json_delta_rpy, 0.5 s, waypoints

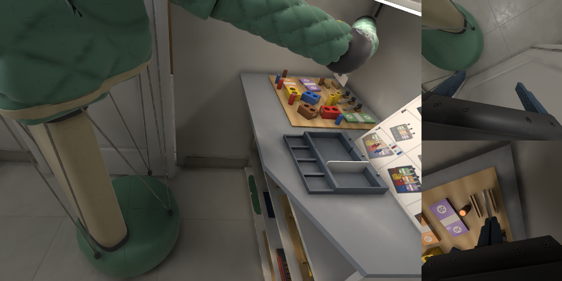R 939 -558 871, 0 0 -100, 59 -80 1, 2. L 14 352 656, 0 0 -100, 0 100 0, 110. Base. Camera -294 -707 1306, 61 44 -65, 63 -77 7

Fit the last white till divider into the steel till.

{"right": {"position": {"x": -154.7, "y": -42.3, "z": 32.1}, "rotation": {"roll": 0.2, "pitch": -0.1, "yaw": -25.2}, "grip": 0.00}, "left": {"position": {"x": -0.3, "y": -0.3, "z": 0.2}}}
